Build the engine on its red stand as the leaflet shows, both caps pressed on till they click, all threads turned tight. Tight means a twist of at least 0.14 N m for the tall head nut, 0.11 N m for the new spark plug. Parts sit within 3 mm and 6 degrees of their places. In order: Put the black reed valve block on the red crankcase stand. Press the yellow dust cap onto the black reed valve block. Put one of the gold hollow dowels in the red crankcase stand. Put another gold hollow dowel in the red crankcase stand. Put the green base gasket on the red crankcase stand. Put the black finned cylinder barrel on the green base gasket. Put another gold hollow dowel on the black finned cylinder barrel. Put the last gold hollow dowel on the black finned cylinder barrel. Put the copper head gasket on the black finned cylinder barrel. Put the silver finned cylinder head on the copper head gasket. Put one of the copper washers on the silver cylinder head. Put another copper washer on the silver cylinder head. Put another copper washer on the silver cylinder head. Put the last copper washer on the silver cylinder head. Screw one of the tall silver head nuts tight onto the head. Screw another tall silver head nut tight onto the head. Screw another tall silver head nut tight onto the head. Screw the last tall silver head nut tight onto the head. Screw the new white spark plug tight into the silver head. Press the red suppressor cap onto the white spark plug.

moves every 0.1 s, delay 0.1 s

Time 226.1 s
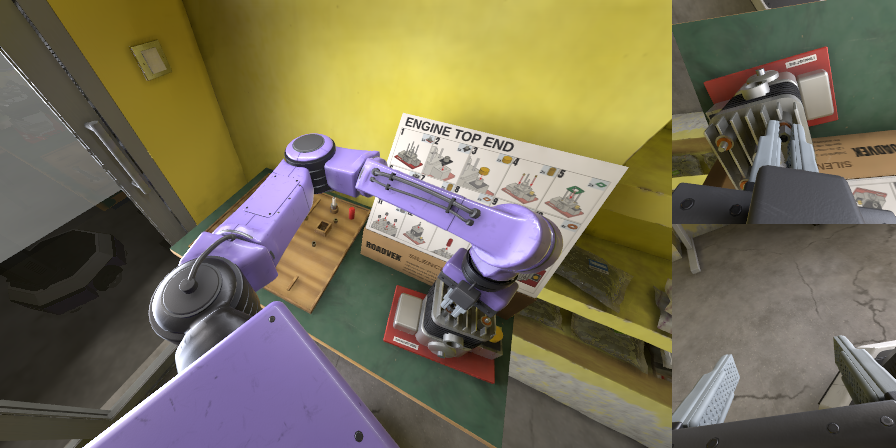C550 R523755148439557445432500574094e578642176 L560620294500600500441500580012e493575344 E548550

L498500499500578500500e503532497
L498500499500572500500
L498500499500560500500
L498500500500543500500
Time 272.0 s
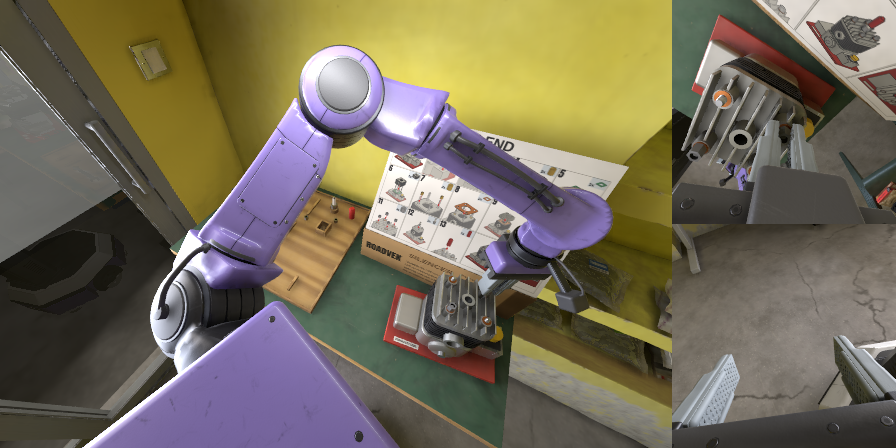C550 R523755148439557445432500574094e578642176 L581620303500600500600500493012e505536324 E548550

L499500500500575500500
L499500500500577500500e498530520
L499500500500578500500
L499500500500578500500e499530516
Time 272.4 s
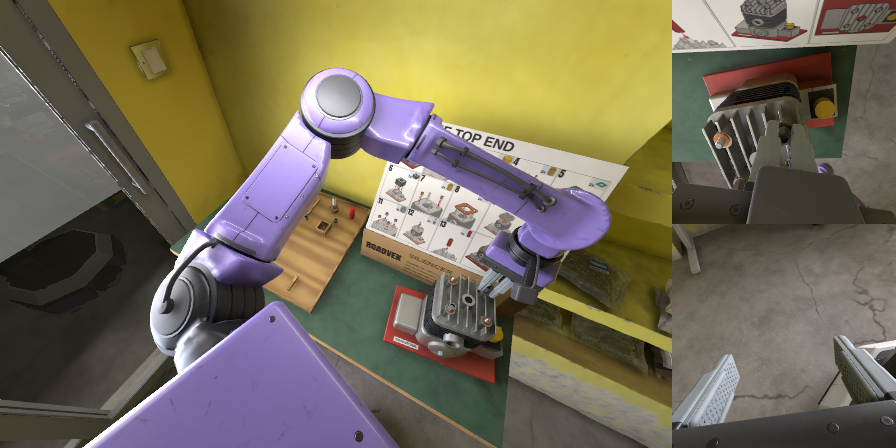C550 R523755148439557445432500574094e578642176 L581620303500600501566501425012e504544330 E548550

L499500500500578500500
L499500500500578501500e500529512
L499500500500579501500
L499500500500579501500e501531509
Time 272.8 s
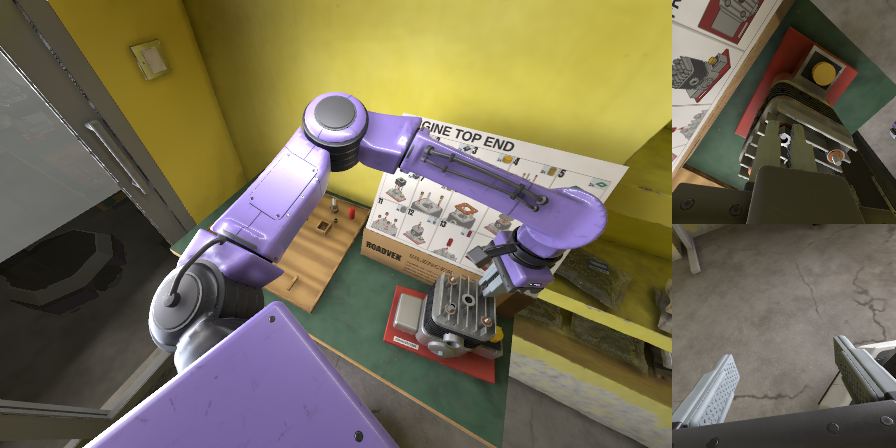C550 R523754148439557445432500574094e578642176 L581620303500600501486501401012e504553335 E548550

L499500500500579500500
L499500500500578500500e502529506
L499500500500578500500e502530505
L499500500500578500500
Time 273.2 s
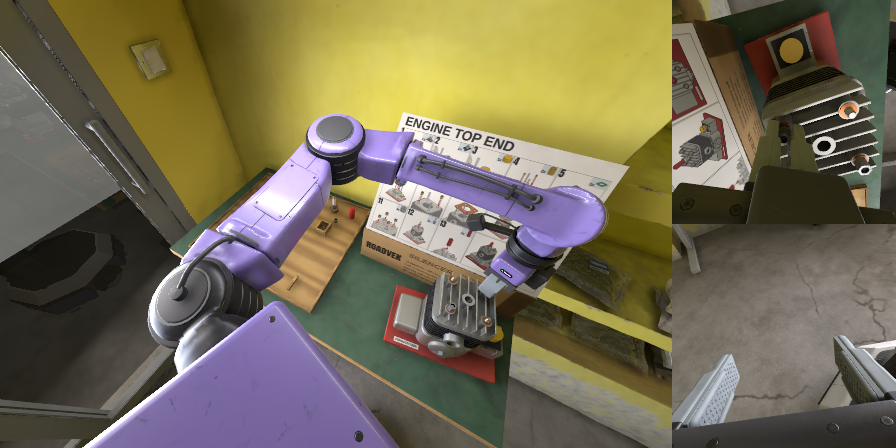C550 R523754148439557445432500574094e579642176 L581620303500600500415500448012e504562337 E548550

L499500500500578500500e503530502
L499500500500578500500
L499500500500578500500e503528500
L499500500500579500500
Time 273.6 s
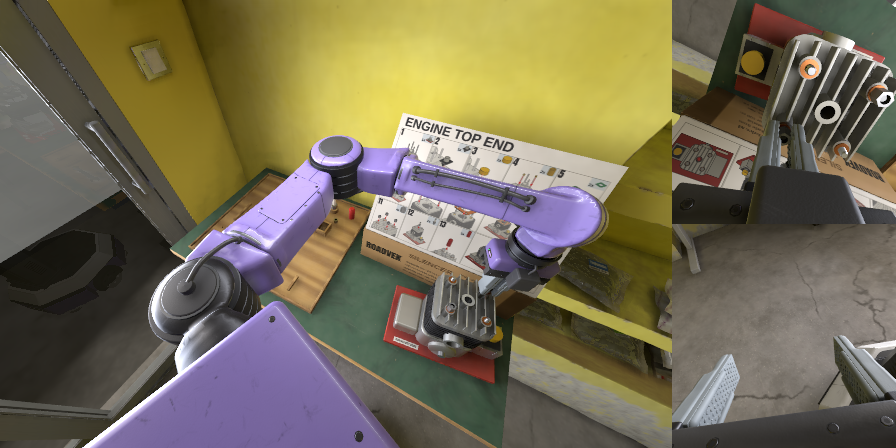C550 R523755148439557445432500574094e578642176 L581620303500600500405500531012e505572338 E548550

L499500500500579500500e504527497
L499500500500579500500e504528496
L499500500500578500500
L499500500500572500500e504526494
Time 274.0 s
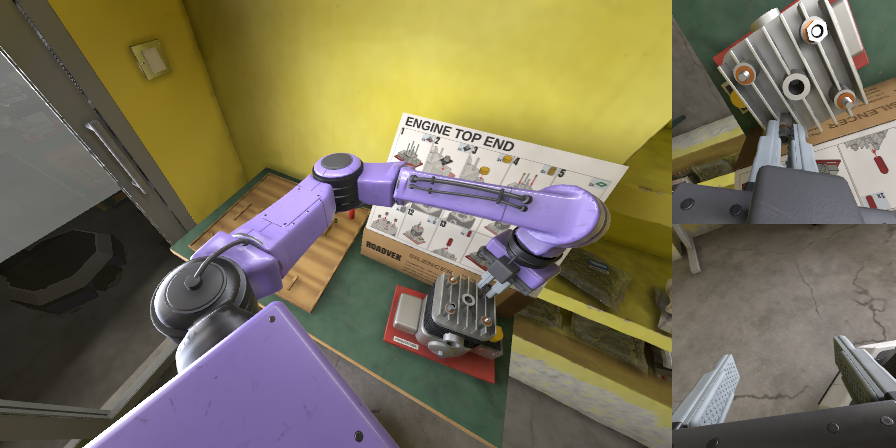C550 R523754148439557445432500574094e578642176 L581620303500600500463500593012e506580338 E548550

L499500500500560500500
L499500500500543500500
L499500500500524500500
L499500500500511500510
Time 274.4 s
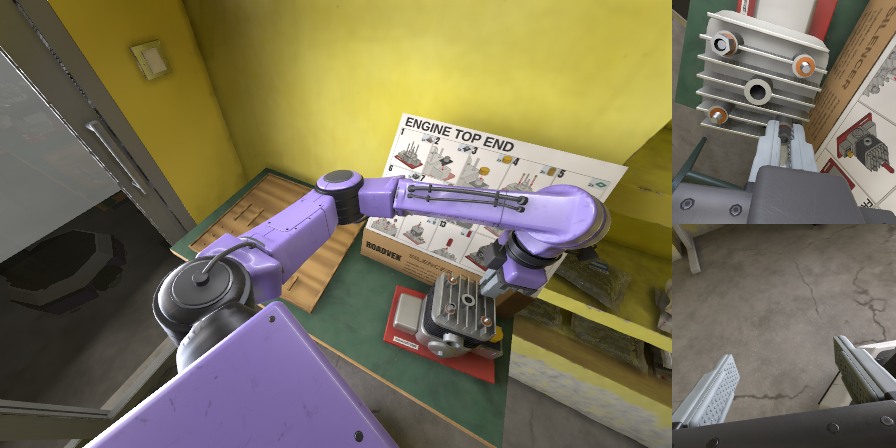C550 R523755148439557445432500574094e578642176 L581620303500600500532500595012e507588336 E548550

L499500500500503500509
hold
hold
L500500500500493500500
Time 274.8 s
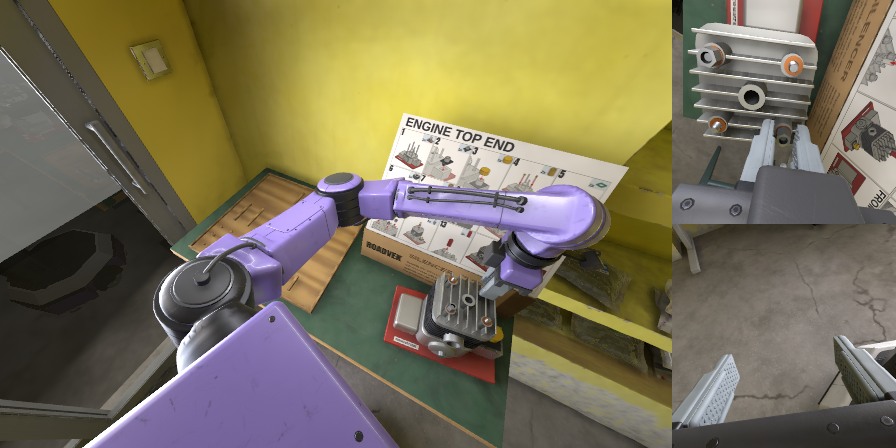C550 R523755148439557445432500574094e578642176 L581620303500600500541500591021e507588336 E548550

L500500500500482500500e500496501
L500500499500465500500
L500500499500446500500e498484504
L500500500500433500500
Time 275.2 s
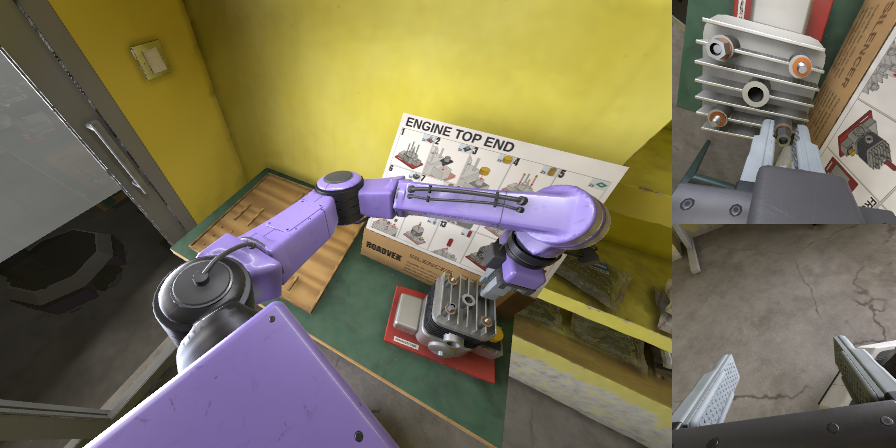C550 R523755148439557445432500574094e578642176 L581620303500600500526500597021e507587336 E548550

L500500501500425500500e496475505
L500499501500422500500
L500499500499421500500e496473503
L500499500500421499500
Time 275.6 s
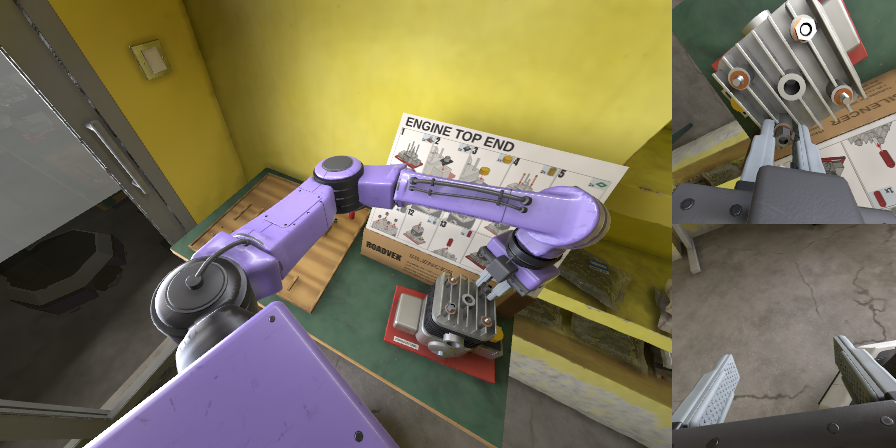C550 R523755148439557445432500574094e578642176 L581620303500600500451500587021e506579338 E548550

L500500500500422499500e497476501
L500500501500422500500
L499500500500422500500e497476499
L499499501500421500500
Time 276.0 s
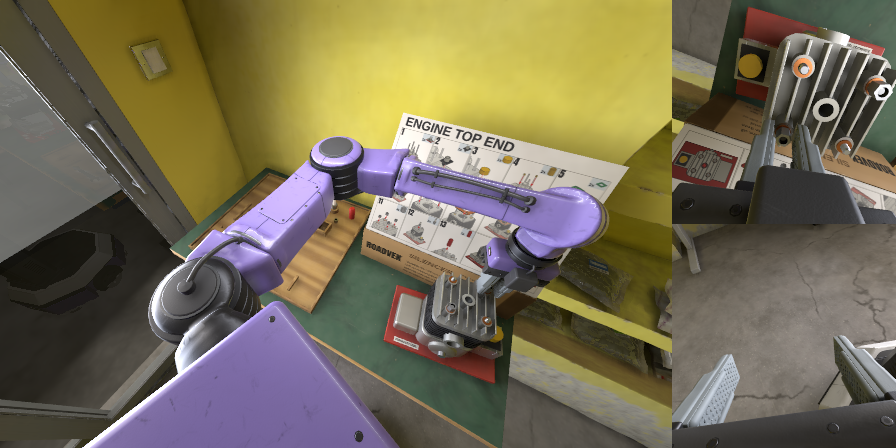C550 R523755148439557445432500574094e578642176 L581620303500600501402500519021e505571338 E548550

L499499500500421500500e498473496
L500499500500421500500
L500500500500422500500e499473493
L500500500500422500500
